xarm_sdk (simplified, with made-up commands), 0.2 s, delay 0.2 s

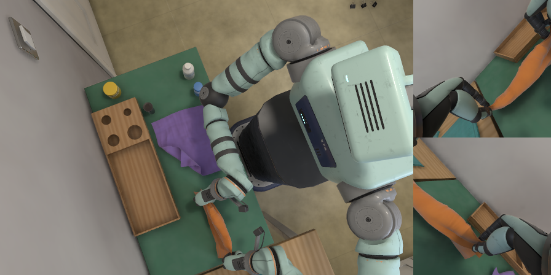R 425 68 91, 3 0 -100, 100 -1 3, 0, tips 12 32 106, 14 44 106, 6 38 52. L 412 265 111, 4 0 -100, -100 1 -4, 0, tips 12 -29 104, 14 -41 105, 6 -38 53. Base. Camera 386 -3 1165, -4 -10 -99, -93 36 0
right.set_servo_cartesian([425.1, 68.4, 90.8, 178.1, -0.1, 89.5])
right.set_gripper_position(0)
right.move_thumb(12.3, 31.7, 105.6)
right.move_index(13.8, 44.1, 105.8)
right.move_middle(5.6, 38.0, 52.5)
left.set_servo_cartesian([411.9, 265.1, 111.2, -177.9, 0.0, -90.6])
left.set_gripper_position(0)
left.move_thumb(12.1, -29.3, 104.4)
left.move_index(14.3, -41.1, 104.9)
left.move_middle(5.6, -37.5, 53.0)
base.move(0.0, 0.0, 0.0)

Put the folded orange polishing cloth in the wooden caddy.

right.set_servo_cartesian([440.0, 61.5, 116.2, 172.4, 0.2, 89.6])
right.set_gripper_position(6)
right.move_thumb(13.8, 48.4, 99.8)
right.move_index(16.7, 28.9, 99.8)
right.move_middle(5.6, 38.1, 52.1)
left.set_servo_cartesian([443.2, 257.1, 145.9, -172.2, -0.3, -90.7])
left.move_thumb(13.8, -41.0, 100.3)
left.move_index(15.9, -30.0, 99.9)
left.move_middle(5.6, -37.6, 53.2)
base.move(-0.1, -0.1, 0.0)
